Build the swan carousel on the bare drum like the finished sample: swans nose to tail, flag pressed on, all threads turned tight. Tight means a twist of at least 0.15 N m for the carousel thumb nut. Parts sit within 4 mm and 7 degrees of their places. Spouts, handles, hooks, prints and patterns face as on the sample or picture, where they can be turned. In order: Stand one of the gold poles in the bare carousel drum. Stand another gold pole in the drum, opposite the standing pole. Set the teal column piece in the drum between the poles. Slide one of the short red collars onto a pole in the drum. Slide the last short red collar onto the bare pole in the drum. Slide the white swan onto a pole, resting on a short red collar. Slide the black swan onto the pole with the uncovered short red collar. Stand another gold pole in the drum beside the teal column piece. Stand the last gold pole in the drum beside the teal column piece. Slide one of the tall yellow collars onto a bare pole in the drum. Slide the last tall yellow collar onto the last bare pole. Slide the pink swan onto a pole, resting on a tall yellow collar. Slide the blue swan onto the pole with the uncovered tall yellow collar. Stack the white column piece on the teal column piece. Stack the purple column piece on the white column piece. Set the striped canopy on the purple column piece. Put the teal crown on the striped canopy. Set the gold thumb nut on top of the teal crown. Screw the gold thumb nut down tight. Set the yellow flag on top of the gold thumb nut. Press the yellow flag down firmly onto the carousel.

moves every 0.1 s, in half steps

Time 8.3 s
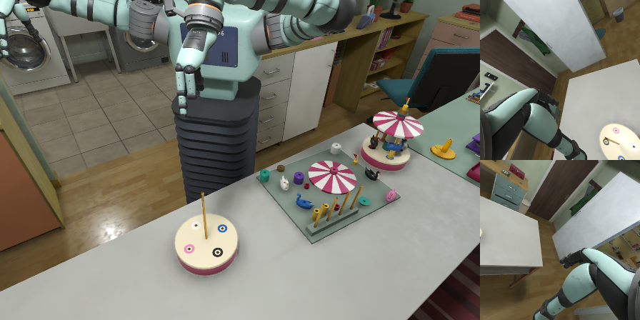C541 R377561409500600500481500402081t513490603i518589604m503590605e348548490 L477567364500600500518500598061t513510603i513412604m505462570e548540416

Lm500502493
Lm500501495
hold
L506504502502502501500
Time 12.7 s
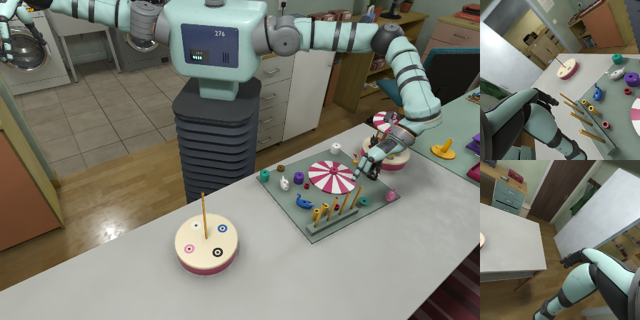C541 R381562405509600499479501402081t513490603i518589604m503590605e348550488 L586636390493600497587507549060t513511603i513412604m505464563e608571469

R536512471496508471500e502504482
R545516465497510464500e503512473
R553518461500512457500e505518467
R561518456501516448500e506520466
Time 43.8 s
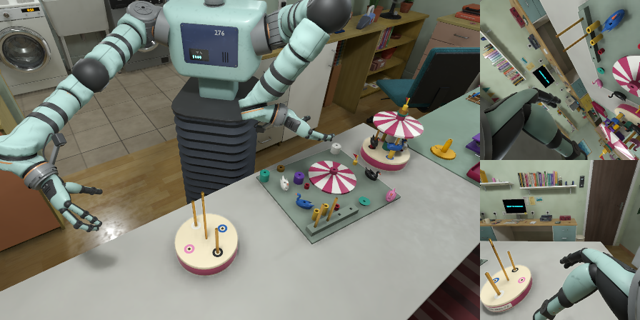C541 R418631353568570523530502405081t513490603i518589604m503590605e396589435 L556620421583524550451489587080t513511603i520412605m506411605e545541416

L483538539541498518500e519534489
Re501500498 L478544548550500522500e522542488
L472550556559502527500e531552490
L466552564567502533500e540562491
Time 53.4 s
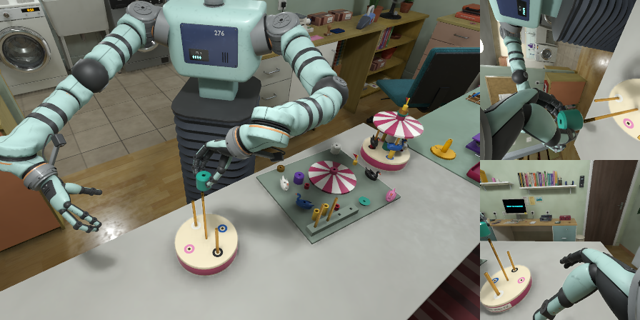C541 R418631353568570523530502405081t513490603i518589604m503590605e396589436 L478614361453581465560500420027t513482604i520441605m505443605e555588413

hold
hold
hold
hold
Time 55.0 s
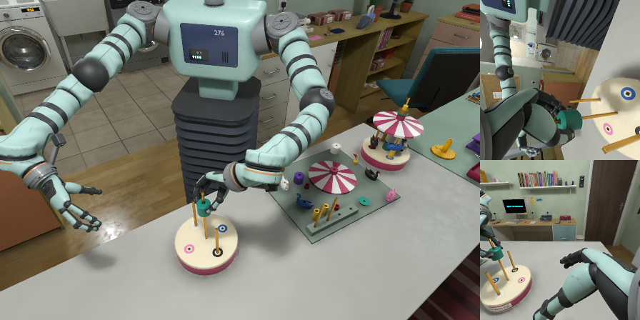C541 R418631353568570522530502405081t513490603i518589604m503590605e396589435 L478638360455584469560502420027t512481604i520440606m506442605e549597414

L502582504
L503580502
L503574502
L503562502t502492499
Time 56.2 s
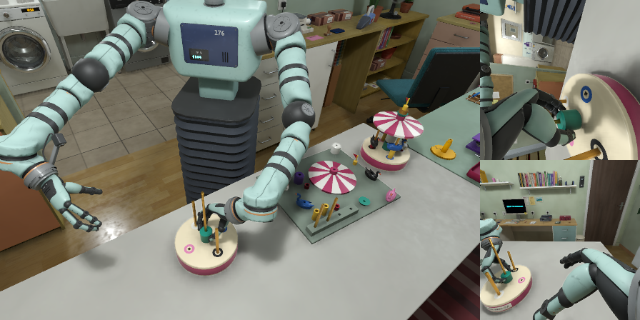C541 R418631353568570523530502405081t513490603i518589604m503590605e396589435 L478663360455584468560502420032t512483604i520437606m505439606e540608418

Lt500505500i500495500m500493500
Lm500494499
L501494503i500497500m500496499
L501492503
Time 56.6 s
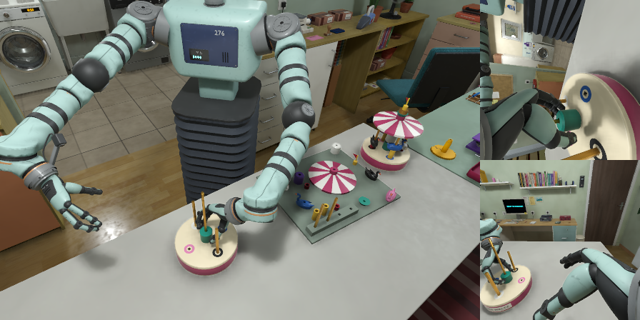C541 R418631353568570523530502405081t513490603i518589604m503590605e396589435 L478663360455584468560502420041t512487604i520433606m505433605e539608418

Lt501501500
Li500501500
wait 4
L501496506
hold
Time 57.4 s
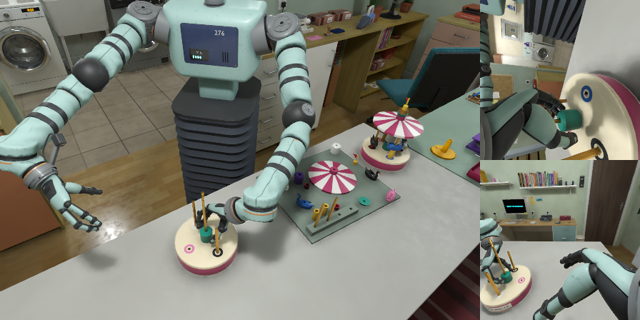C541 R418631353568570523530502405081t513490603i518589604m503590605e396589435 L478663360455584468560502420041t513488604i520434606m505433605e540608418

L501496506
hold
hold
L501482503
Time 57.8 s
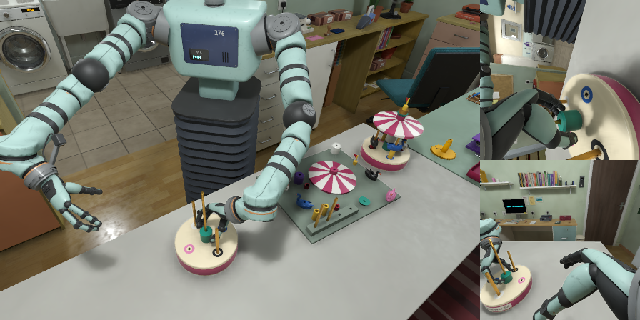C541 R418631353568570523530502405081t513490603i518589604m503590605e396589435 L478663360455584468560502420041t513488604i520434606m505433605e540609418

L501468503e512484493
L501470506
L506478509500498500500
L520486521502490501500
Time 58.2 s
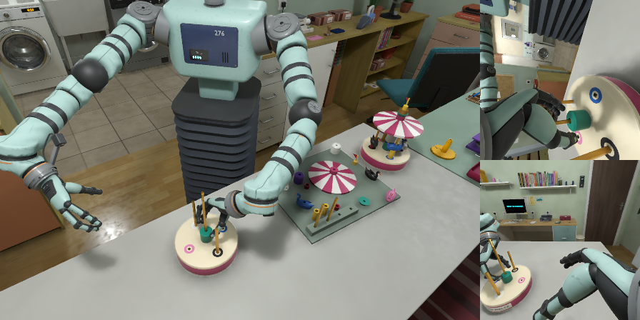C541 R418631353568570523530502405081t513490603i518589604m503590605e395590436 L479658361456584468561502421041t513488604i520434606m505433605e545607417

L540494537504482501500
L562498554504474501500
L575496567506468502500t500497500i500504500m500502500
L583496570508466503500t500495500i500506500m500505500
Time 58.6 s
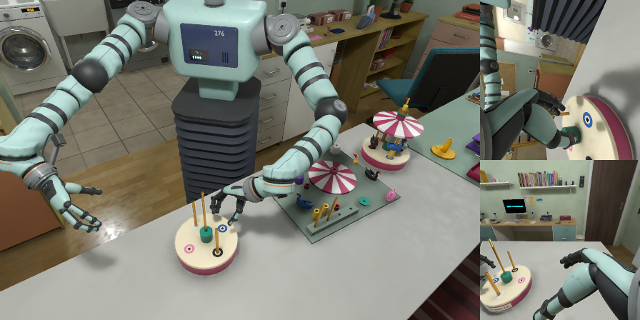C541 R418631353568570523530502405081t513490603i518589604m503590605e395590436 L491657371462585463575504434040t513487604i520435606m505433605e568610427

L584498569508466503500i500506500
L583498563508466503500t500495500i500505500m500505500e594480571
L583498556508466503500t500496500m500505500
L587498549508464503500i500503499m500501500
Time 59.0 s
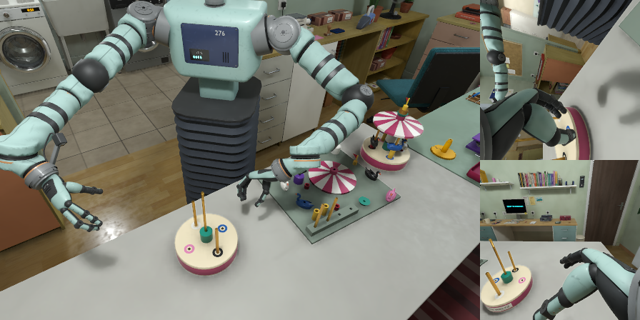C541 R418631353568570523530502405081t513490603i518589604m503590605e395590436 L510657385471586458590509457028t513482605i520441606m505440605e590606444

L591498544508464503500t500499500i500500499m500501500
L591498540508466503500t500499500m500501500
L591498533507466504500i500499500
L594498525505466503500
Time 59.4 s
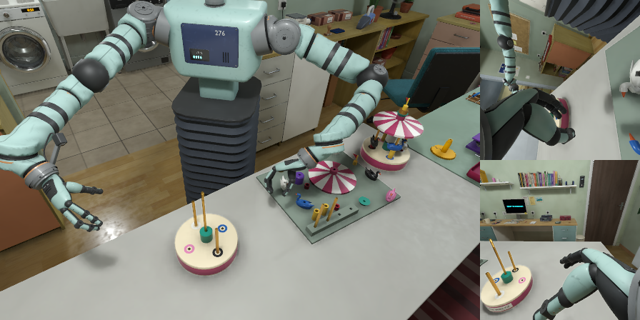C541 R418631354568570523530502405081t513490603i518589604m503590605e395590436 L531657393481588457598513483026t513480605i520442605m505441605e603597461

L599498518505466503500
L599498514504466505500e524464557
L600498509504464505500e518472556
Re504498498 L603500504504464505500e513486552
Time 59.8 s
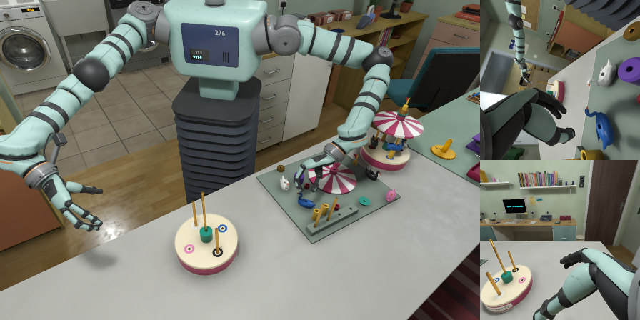C541 R418631354568570523530502405081t513490603i518589604m503590605e396589435 L553657396489589456598517510026t513480605i520442605m505442605e609589475

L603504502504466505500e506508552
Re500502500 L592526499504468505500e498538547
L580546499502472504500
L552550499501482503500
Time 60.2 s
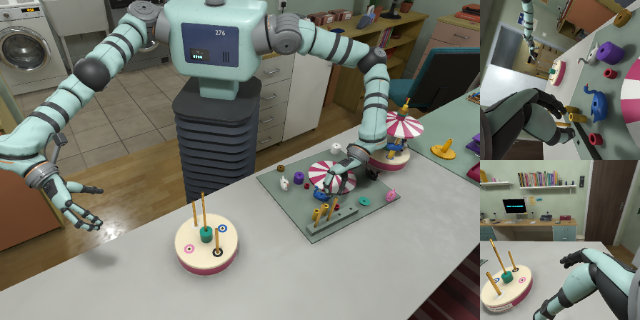C541 R418631354568570522530502405081t513490603i518589604m503590605e396589435 L574663396496590457592521533026t513480605i520442605m505442605e609595485

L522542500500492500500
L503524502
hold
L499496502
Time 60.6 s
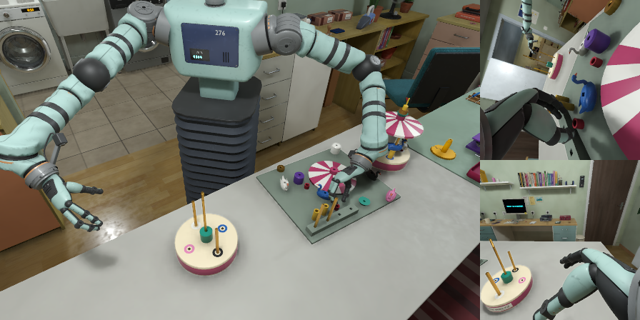C541 R418631354568570523530502405081t513490603i518589604m503590605e396589435 L577669396497590457591521537026t513480605i520442605m505442605e607600486

hold
L499498502
L499502502
L498506503
L498514503
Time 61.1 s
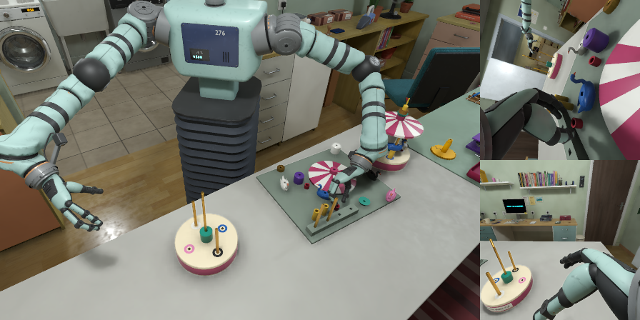C541 R418631354568570523530502405081t513490603i518589604m503590605e396589435 L577670396497590456591521537026t513480605i520442605m505442605e607601486

L499520502t500497500i500502500m500502500
L499518502t500495500i500504500m500504500
L498514503t500495500m500504500
L498506503t500495500i500504500m500504500
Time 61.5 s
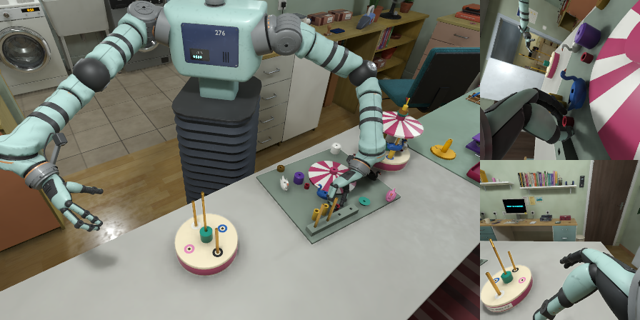C541 R418631354568570523530502405081t513490603i518589604m503590605e396589435 L577675396497590456591521537019t513476605i520445605m505445605e605605485

L499500502t500495500i500504500m500505500
Lt500496500i500504500
Li500504500m500502500
Lt500501500i500504500m500499500
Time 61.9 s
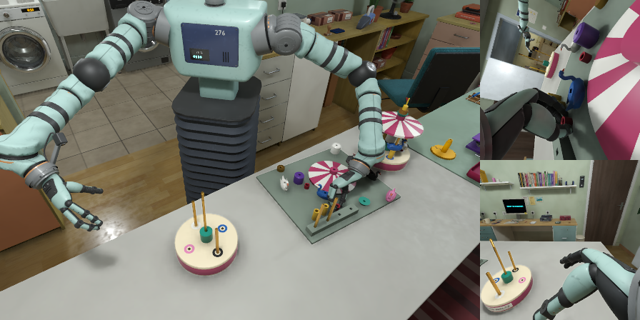C541 R418631354568570522530502405081t513490603i518589604m503590605e396589435 L577675396497590456591521537013t512473605i520449605m505447606e605606485

Lt500498499i500499500m500501499
Lt501494498i500501499m500503498
Lt501490497i499502499m500506498
L499496502i499503499m500505499
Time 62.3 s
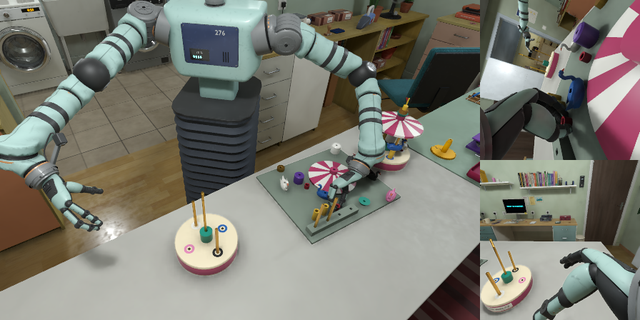C541 R418631354568570523530502405081t513490603i518589604m503590605e396589435 L577675396497590457591521537011t513472604i520449605m506448605e605606485

L498486503t501493498
L496472502t501495499m500504499
L484446494e517452490
L470424487500502500500
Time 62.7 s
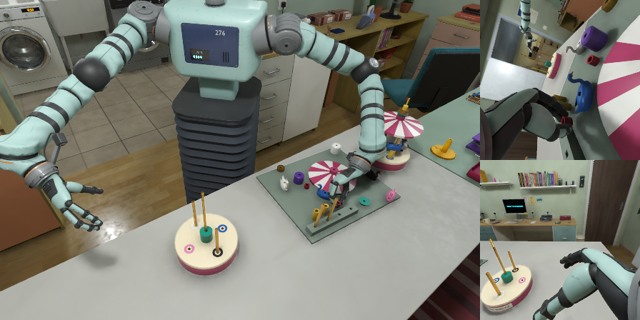C541 R418631354567570522530502405081t513490603i518589604m503590605e396589436 L576669395497590456591521537011t513473604i520449605m506448605e607600485

L453418480500504500500i500502500
L440418474500504500500t500493499
L435420471499506502500
L434424470499506502500
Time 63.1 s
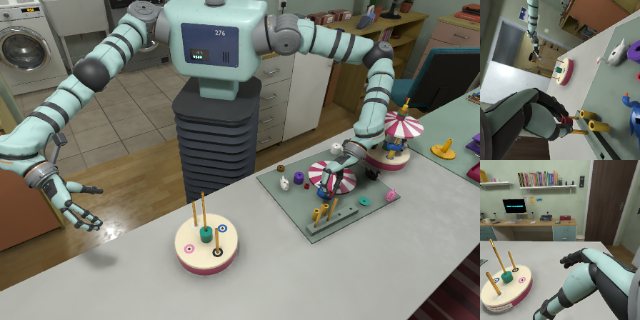C541 R418631354568570523530502405081t513490603i518589604m503590605e396590436 L564652389496590457592520534011t513472605i520450605m506448605e610586477

L430428467500506500500t500493498e491444441
L424436466500506500500e486456438
Re504496498 L416454463499508502500e480490436
L411474460499508502500
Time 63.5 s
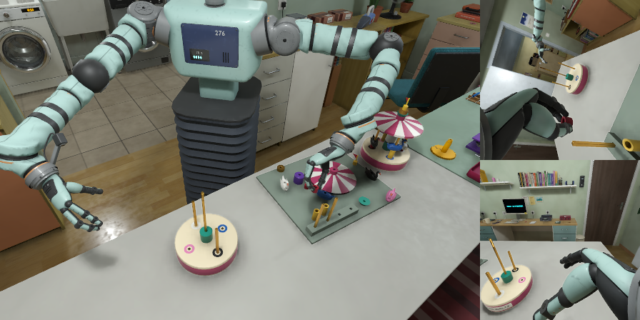C541 R418631354568570523530502405081t513490603i518589604m503590605e396590436 L548640381494590457593520530011t513472605i520450605m506448605e607577463

L406486456500508500500
L405492455500508500500t500492497i499503499m499504498
L405494455499508502500
L405494458499508502500
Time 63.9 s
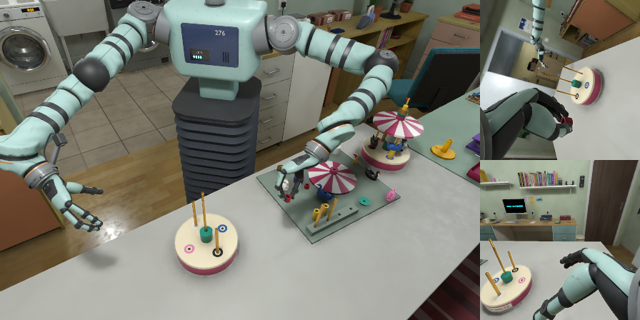C541 R418631353567570523530502405081t513490603i518589604m503590605e396589435 L528639370491590458595521524010t513472604i520450605m505448605e599585447

L405494458500508500500i500503499
L405496458500508500500
L406496456497508501500
L408494457497506501500
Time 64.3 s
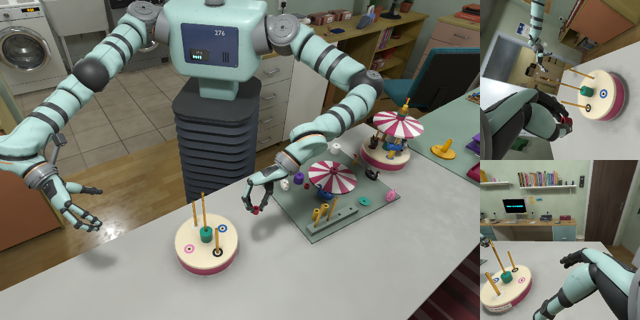C541 R418631353567570522530502405081t513490603i518589604m503590605e396589436 L507639360489590458596520518010t513472604i520450605m505448605e585594433

L408496457500506500500
L413496461500506500500
L432496471499506502500
L457496481
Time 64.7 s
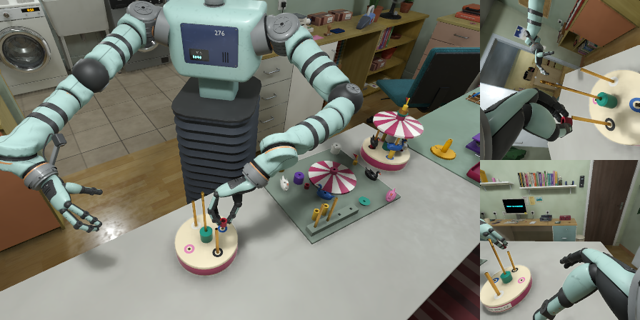C541 R418631353568570523530502405081t513490603i518589604m503590605e396589436 L489639351487590459597520513010t513472604i520450605m505448605e569597422

L480496491
Lt499494498i499502499
Lt499495499i499501499m500503499
hold
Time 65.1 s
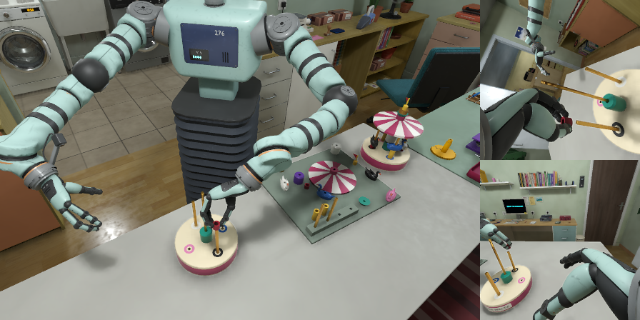C541 R418631353568570523530502405081t513490603i518589604m503590605e396589436 L486639350486590459597521513011t512472604i520450605m505448605e566598421

hold
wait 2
L499496502
hold
hold
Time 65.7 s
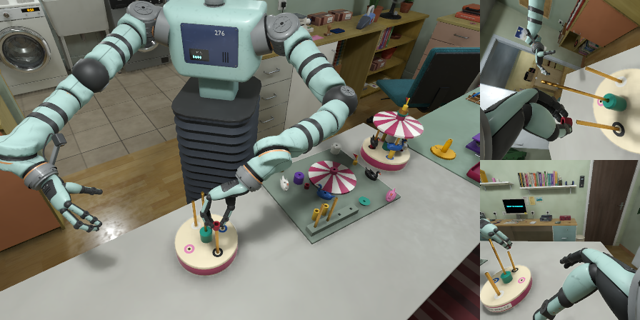C541 R418631353568570523530502405081t513490603i518589604m503590605e396589436 L486639349486590459597521513011t512473605i519450605m505448605e566598420

L501498503499500497500
L497500505503502492500
L496502507505500489500
L496506507504500491500
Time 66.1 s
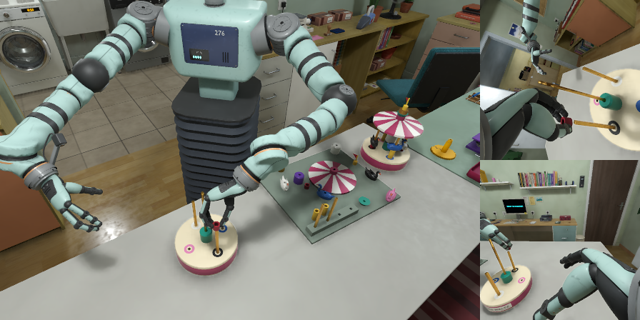C541 R418631353568570523530502405081t513490603i518589604m503590605e396589436 L486639350491592461598515513011t512473605i519450605m505448605e565596419

L497504505503500495500
L499506504
L501506503
L501506503
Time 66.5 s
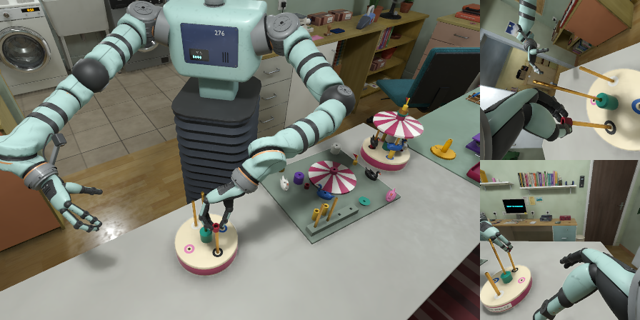C541 R418631353568570523530502405081t513490603i518589604m503590605e396589436 L486642350492592462598513513011t512473605i519450605m505448605e564597419

L501504503
L501502503
L499500502
hold
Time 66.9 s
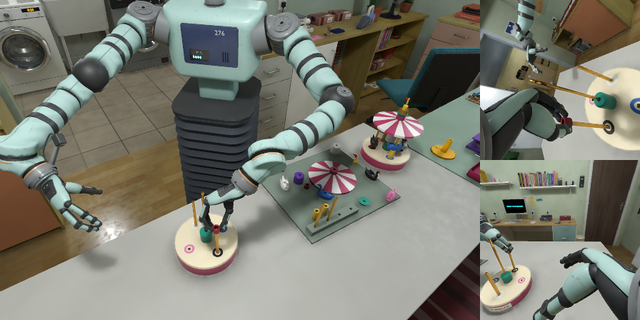C541 R418631353568570523530502405081t513490603i518589604m503590605e396589436 L486643350492592462598514513011t512473605i519450605m505448605e564598419

hold
hold
L499504504
L499516504e494504498
L501532503
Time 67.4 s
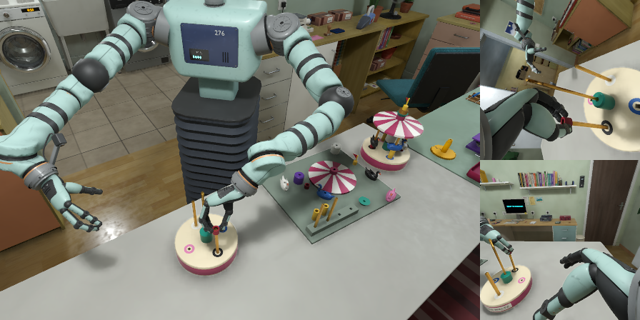C541 R418631353568570523530502405081t513490603i518589604m503590605e396589436 L486645350492592462598513513011t512473605i519450605m505448605e563598419

L501544503
L499558504
L501564503
L501558506
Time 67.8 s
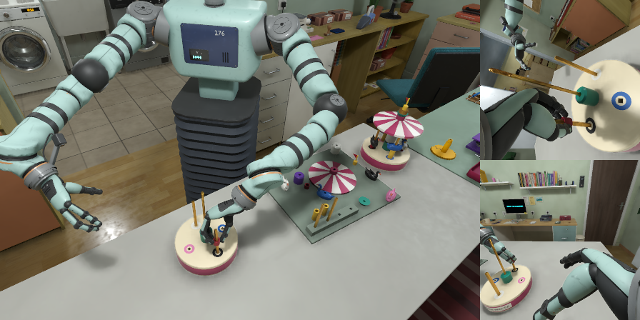C541 R418631353568570523530502405081t513490603i518589604m503590605e396590436 L486657350492592462598514513011t512473605i519450605m505448605e560605421

L501548506498500499500
L501534503
L499520502t500495499i500501500m500502500
L501510503t500498500m500501500
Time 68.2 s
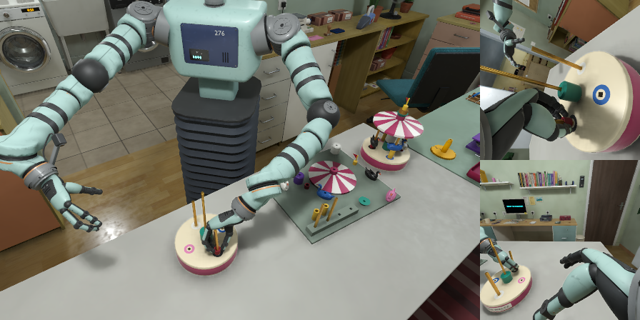C541 R418631353568570523530502405081t513490603i518589604m503590605e396590436 L486666350493592462598513513011t512473605i519450605m505448605e558610422

Lt500501500i500499500m500499500
Lt500502500i500499500
Lt500502500i500498500m500498500
Lt500503500i500497500m500497500
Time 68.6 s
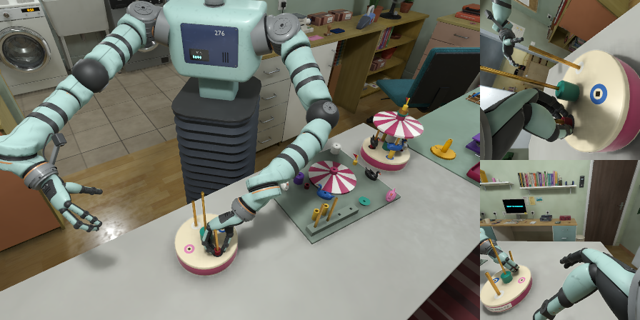C541 R418631353568570523530502405081t513490603i518589604m503590605e396590436 L486667350493592462598513513014t512474605i520448605m505447605e558610422

Lt500505500i500495500m500495500
Lt501504500m500497500
hold
Li500498501
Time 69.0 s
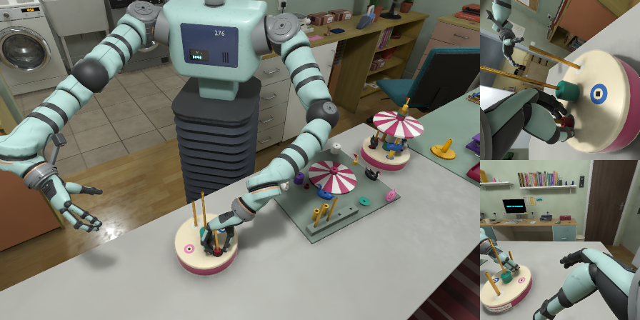C541 R418631353568570523530502405081t513490603i518589604m503590605e396590436 L486667350493592462598513513023t512479605i520444605m505443605e557610422

L501484503
L501468503
L499438504
L499412504t500501500i500499500m500499500
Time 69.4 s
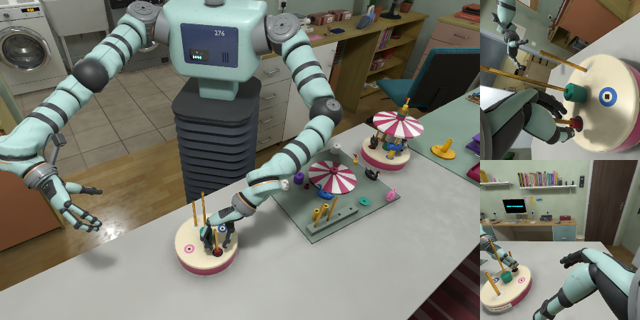C541 R418631353568570523530502405081t513490603i518589604m503590605e396590436 L486660350493592461598513513023t513479605i520442606m505443605e560606421

L501400503
L501402503
L508424506500498500500
L519452511500496500500e522468500
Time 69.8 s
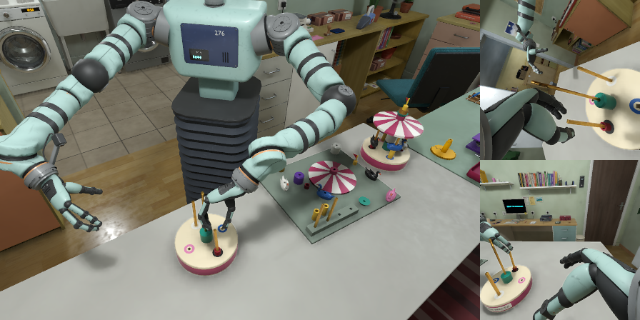C541 R418631353568570523530502405081t513490603i518589604m503590605e396590436 L487641351493592461598513514025t512480605i520442606m505442606e565596419

Re506498499 L545476519501490498500
L575492529501484498500
L590498539499480497500
L592498543501478496500
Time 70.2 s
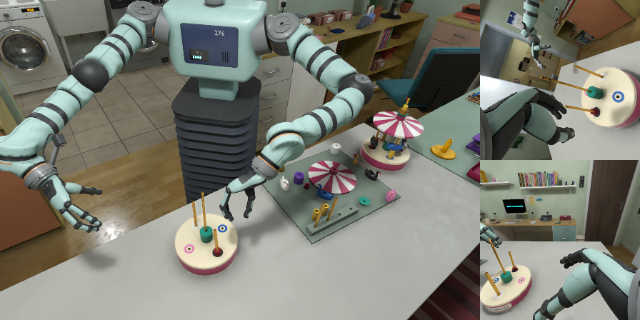C541 R418631353568570523530502405081t513490603i518589604m503590605e396589436 L501638356499592461596512525025t512480605i520442606m505442606e579591426

L592498545502478497500
L589498548502478497500
L582498550501478496500
L578498555501478496500
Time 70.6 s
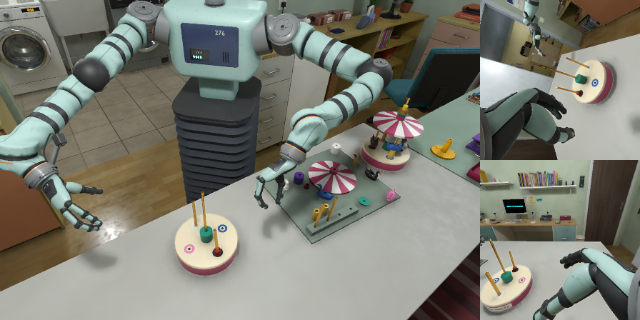C541 R418631353568570523530502405081t513490603i518589604m503590605e396589435 L521638367508592462591509541025t512480605i520442606m505442606e593585439

L574498562503478495500
L571498567503478495500
L565498572502478497500
L560498576502478497500
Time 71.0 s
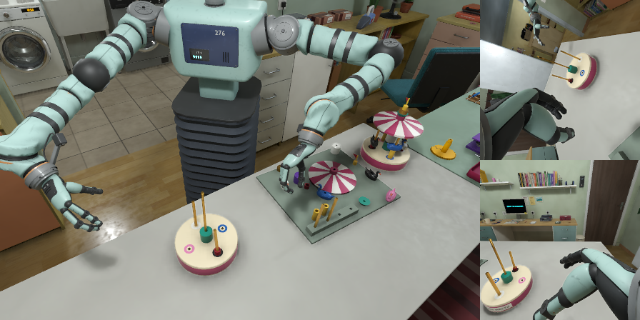C541 R418631353568570523530502405081t513490603i518589604m503590605e396589435 L537638381517592465583506556025t512480605i520442606m505442606e603575453

L556504581503478495500
L551514585503478495500
L543534582502480497500
L536554575502480497500
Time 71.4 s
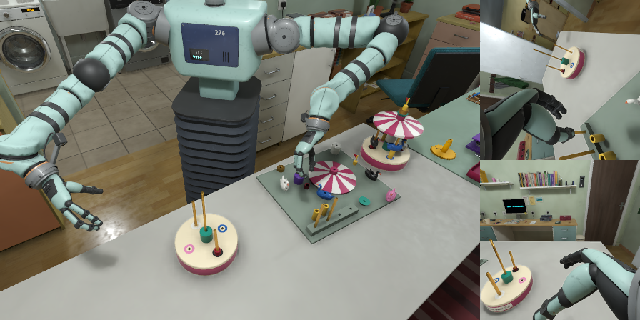C541 R418631354568570523530502405081t513490603i518589604m503590605e396589435 L549642399525592470573503568025t512480605i520442606m505442606e606564465

L532566570502482497500
L531572569502484497500
L526576561501486498500
L520576552501488498500
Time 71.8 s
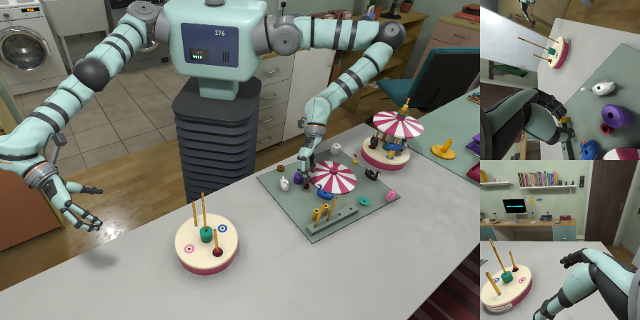C541 R418631354568570523530502405081t513490603i518589604m503590605e396589435 L555659413529592474564501577025t512480605i520442606m505442606e609571470

L513564535
L506546516501498498500e501544506
Re500500500 L501522506
hold
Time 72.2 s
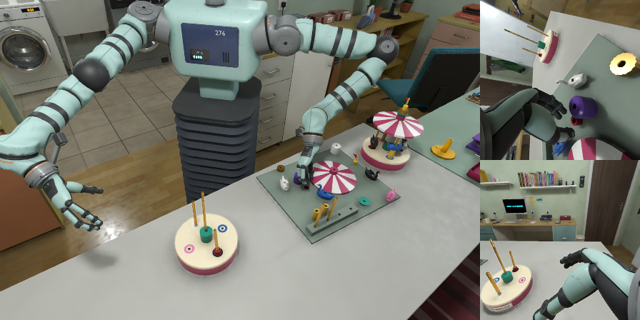C541 R418631354567570522530502405081t513490603i518589604m503590605e396590436 L558670418531592476562500579025t512480605i520442606m505442606e609581472

hold
L498498503
hold
hold
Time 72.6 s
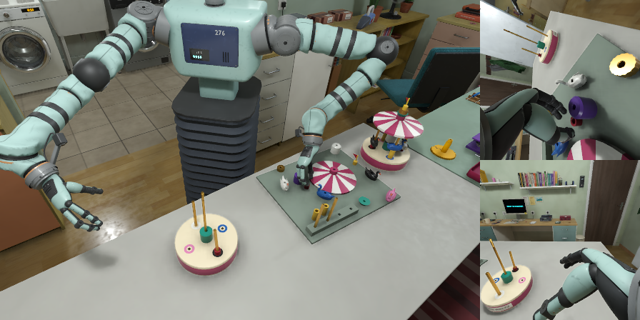C541 R418631354568570523530502405081t513490603i518589604m503590605e396589435 L557670418531592476562500579025t512480605i520442606m505442606e609581472

L499500502
L499506502
L499514502
L499520502500498500500t500495500i500504500m500503500
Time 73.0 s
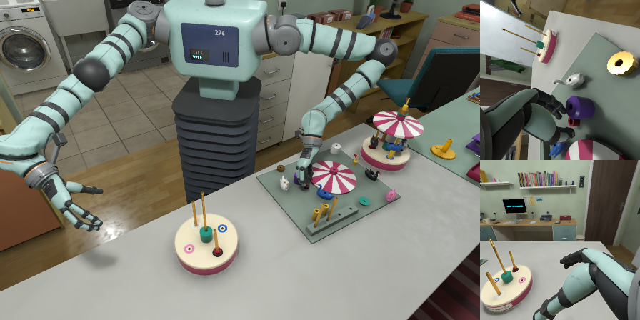C541 R418631354568570523530502405081t513490603i518589604m503590605e396589435 L557672418531592476562500579025t512480605i520442606m505442606e609584473

L499518502t500493500i500507500m500506500
L499512502
L499506502t500494500i500507500m500506500
Lt500494500i500507500m500506500
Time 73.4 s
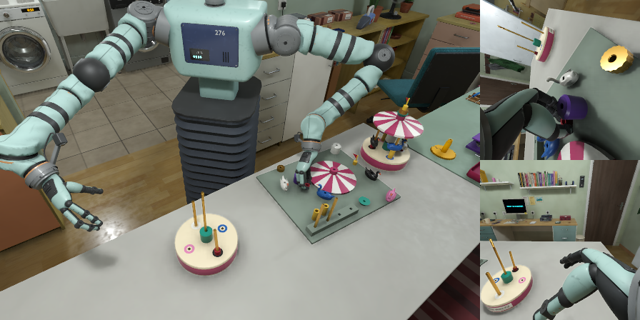C541 R418631354568570522530502405081t513490603i518589604m503590605e396589435 L557675418531592476561500579013t512473605i520448606m505447606e609587473

Lt500499499i500502499m500506499
Lt501495498i500503498m500502498
L501500503t501490497i500504498m500502498
Lt501488497
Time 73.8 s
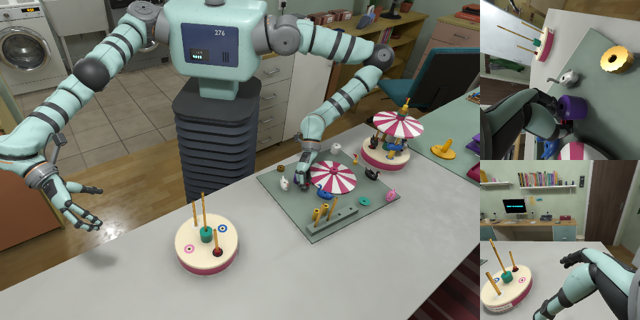C541 R418631354568570523530502405081t513490603i518589604m503590605e396589435 L557675418531592476561500579011t512473605i520450605m505449605e609587473

Lm500503499
L498488503t501491497i499504499
L496472502500502500500m500505498
L484444494500506500500t502493498m500504499
